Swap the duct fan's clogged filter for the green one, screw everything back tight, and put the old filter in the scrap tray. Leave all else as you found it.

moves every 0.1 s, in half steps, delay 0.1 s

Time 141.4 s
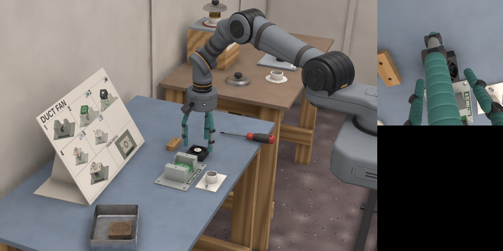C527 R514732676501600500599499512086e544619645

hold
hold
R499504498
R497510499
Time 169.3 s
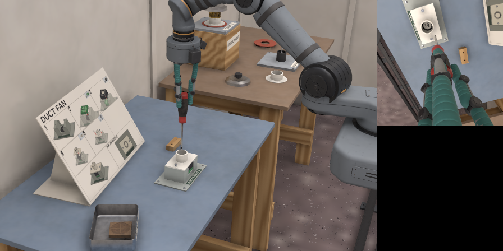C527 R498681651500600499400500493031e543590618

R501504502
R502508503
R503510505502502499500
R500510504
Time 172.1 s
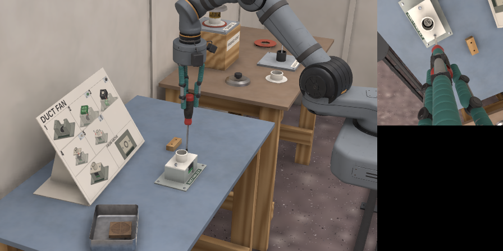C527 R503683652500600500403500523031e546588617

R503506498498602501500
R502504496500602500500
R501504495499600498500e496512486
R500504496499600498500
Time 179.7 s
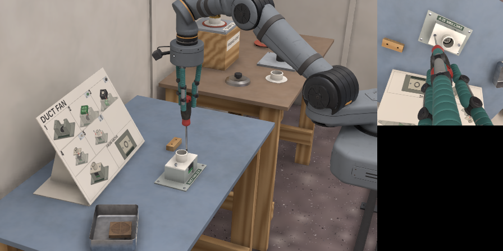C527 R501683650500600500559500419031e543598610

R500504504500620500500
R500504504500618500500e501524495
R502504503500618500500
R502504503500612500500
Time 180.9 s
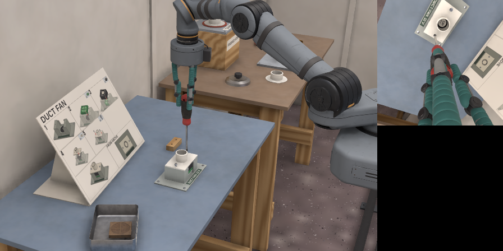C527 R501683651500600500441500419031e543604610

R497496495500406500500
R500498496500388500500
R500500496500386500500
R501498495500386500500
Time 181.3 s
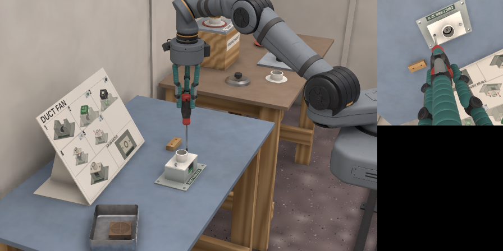C527 R501682650500600500506500400031e543600610

R503500494500384500500e502490499
R502498496500384500500
R505500497499386498500
R505500497500384500500
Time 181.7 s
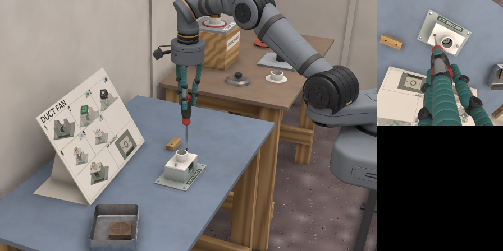C527 R501682649500600500579500439031e543597610

R504500500500384500500
R506498499500384500500
R504498500500384500500
R505500501500386500500
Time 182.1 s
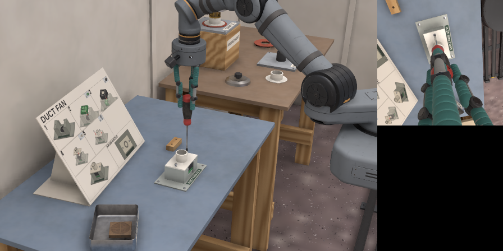C527 R502682649500600500598500521031e544593611

R505500504499384498500
R503500505499384498500
R503500505500384500500e504494507
R503500505500384500500
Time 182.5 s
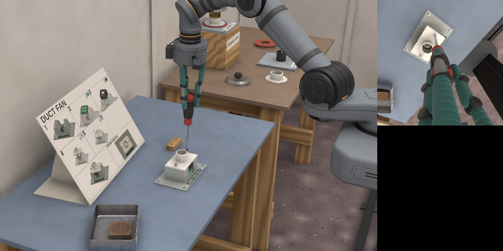C527 R503682650500600500547500588031e545590613

R502498503500386500500
R500498504502384499500
R499500505500384500500
R498500504499384498500
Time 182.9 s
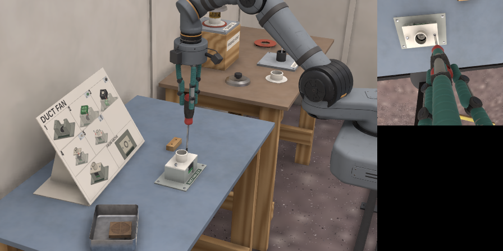C527 R503682651500600500463500593031e546588614

R496500505500394500500
R498506504500432500500
R500510500500484500500
R501508497501546502500
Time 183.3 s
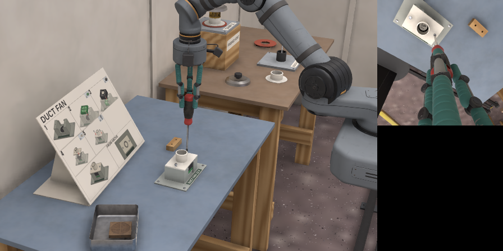C527 R503683652500600500416500554031e546588617

R502506496501592502500e498508485
R501506495500614500500
R500506496500618500500
R500506496498620501500
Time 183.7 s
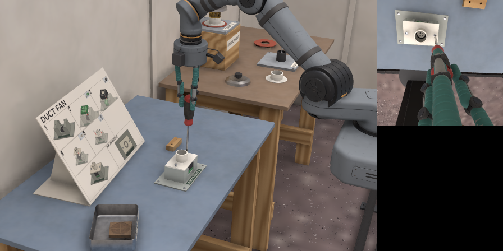C527 R503683651500600500467500595031e545589615

R500506496498620501500
R500506496500618500500
R497506495500620500500
R497506495500620500500
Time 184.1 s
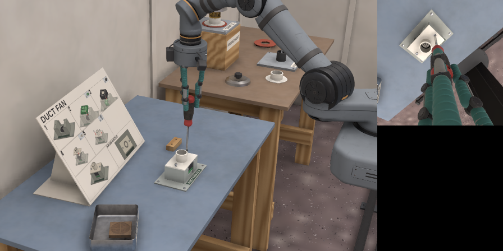C527 R503683650500600500551500586031e545590613

R496506498500620500500e495522487
R496506498498620501500
R495506499500620500500
R496506500500620500500
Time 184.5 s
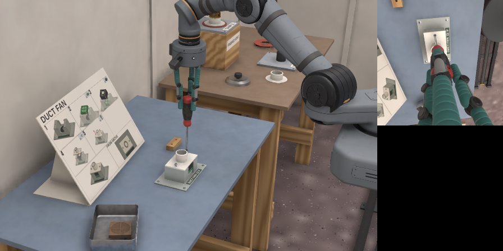C527 R502683649500600500599500515031e544594611

R497506502500618500500
R497504502499620503500
R497504502500620500500
R498504504500620500500
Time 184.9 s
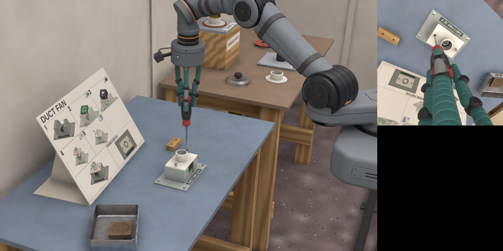C527 R501683649500600500575500434031e543597610

R498504504500620500500
R500504504500620500500e498528497
R500504504500620500500
R502504503500620500500
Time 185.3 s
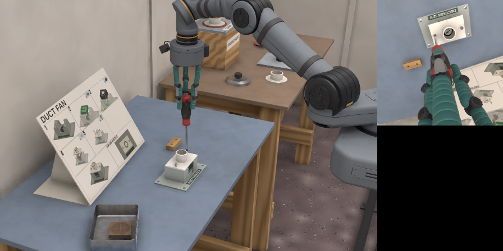C527 R501683651500600500497500400031e543601610

R502504503500610500500
R502504503500570500500
R501504502500526500500
R500504500500506500500
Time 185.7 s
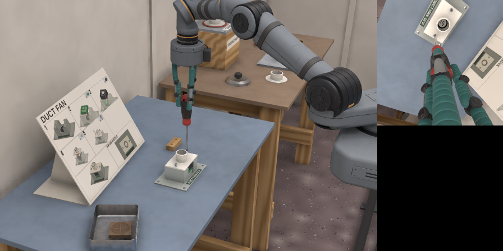C527 R501683651500600500439500421031e543604610

hold
R500504500500500500500
R500498500500494500500
R499494498500482500500
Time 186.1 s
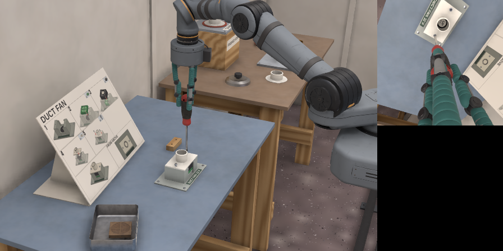C527 R501683651500600500439500421031e543604610

R498492497500446500500
R500496496500406500500
R500498496500388500500
R500500496500386500500
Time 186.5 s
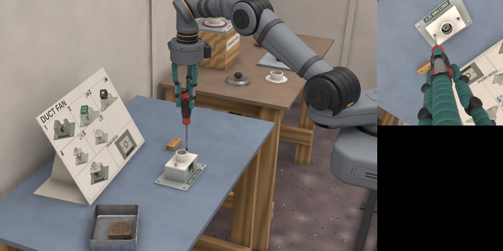C527 R501683650500600500484500401031e543602610

R501498495500386500500
R503500494500384500500
R502498496500384500500
R503500498500384500500e503492501
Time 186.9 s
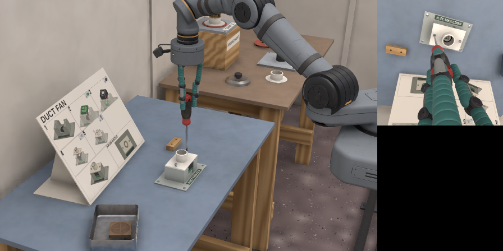C527 R501683649500600500565500424031e543597610

R504500500500384500500
R505500497500386500500
R506498499500386500500
R505498501499384498500
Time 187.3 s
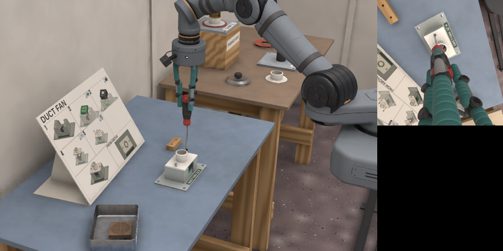C527 R502683649499600500600501499031e544594610

R505500501499384498500
R504500502500386500500
R504500502500384500500
R503498505500384500500
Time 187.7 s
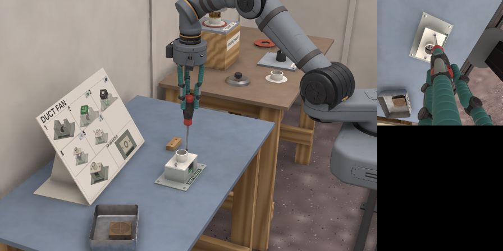C527 R503683649500600500565500576031e545591612

R503500505500386500500
R501500506500384500500
R499500505500384500500e501498509
R498500504500384500500
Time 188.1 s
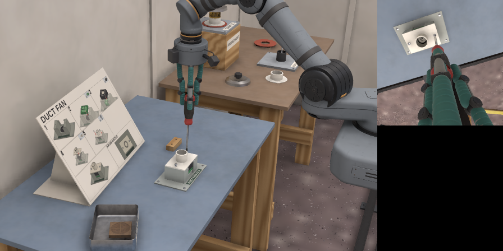C527 R503683651500600500485500599031e546588615

R497498502502384499500
R498500504502392499500
R499506503500432500500
R501512502500484500500
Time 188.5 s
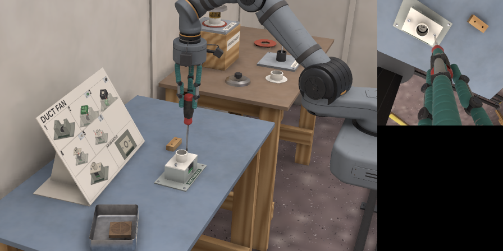C527 R503683651500600500417500555031e546588617

R501508497500544500500
R502506496500592500500
R501506495500614500500
R501506495498618501500
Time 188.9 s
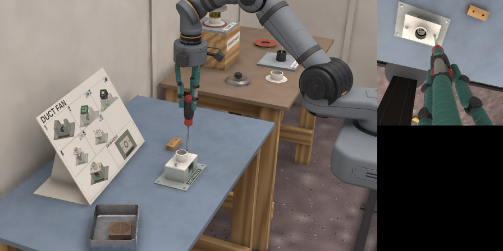C527 R503683651500600500448500585031e545588616

R500506496498620501500e498514485
R500506496498620501500
R499506494500618500500
R497506495500620500500
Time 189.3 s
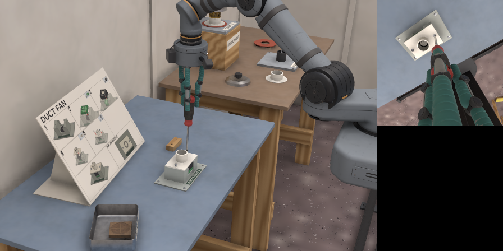C527 R503683650500600500532500595031e545590613

R495506496498620501500
R496506498498618501500
R496506498498620501500
R496504498501620502500
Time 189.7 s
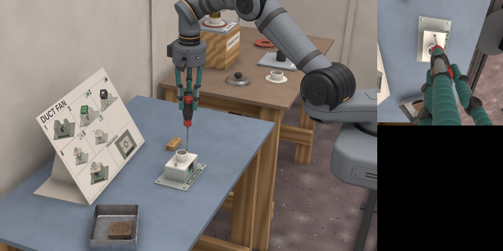C527 R502684649500600500593500537031e544592612

R495504499500620500500e495522491
R494504501500618500500
R497504502498618501500
R497504502499620503500
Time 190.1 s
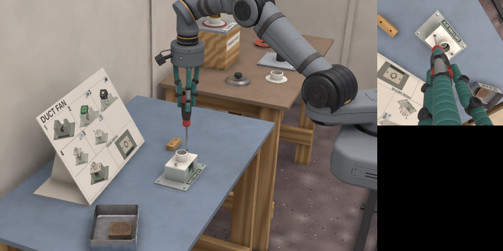C527 R501684649501600500588499452031e543596611

R498504504501620502500
R498504504500618500500
R498504504500618500500
R500504504500620500500
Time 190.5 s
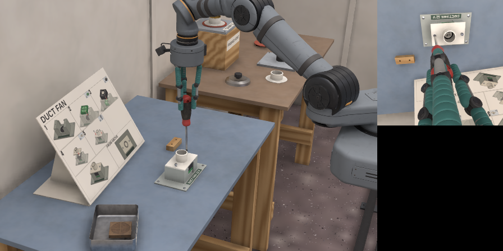C527 R501684650500600500519500402031e543599610

R500504504500618500500e497524499
R503504505500612500500
R502504503500572500500
R501504502500528500500
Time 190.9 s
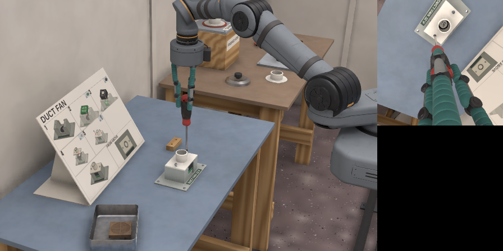C527 R501684651500600500442500419031e542603610

R500504500
hold
R500504500500500500500
R500498500500494500500
R499494498500482500500
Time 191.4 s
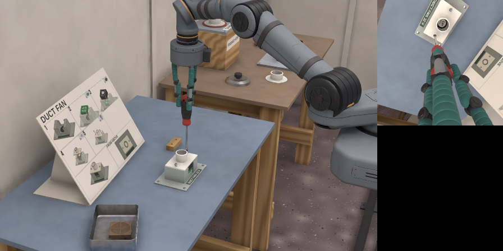C527 R501684651500600500438500421031e542603610

R498492497500446500500
R500496496500406500500
R500498496500388500500
R500498496500384500500
